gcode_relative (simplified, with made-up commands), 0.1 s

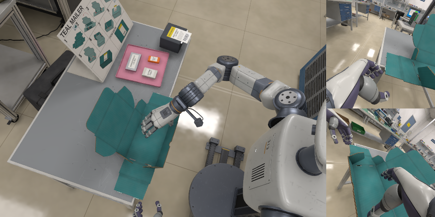R 496 -66 80, 10 6 -99, 70 71 11, 96, tips 15 -12 123, 21 106 124, 4 106 125, -13 107 122, -28 105 102. L 441 218 3, 24 -73 -64, -91 -40 12, 52, tips 15 -13 125, 21 -80 125, 4 -81 125, -12 -81 122, -27 -83 109. Base. Camera 435 288 994, 7 -44 -89, -95 -30 7

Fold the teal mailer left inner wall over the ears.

T1 G91 G1 X-4.6 Y0.0 Z1.6 A0.7 B0.4 C-4.0 S96.0
T2 G91 G1 X-0.1 Y0.4 Z-1.4 A0.0 B0.0 C0.0 S52.6
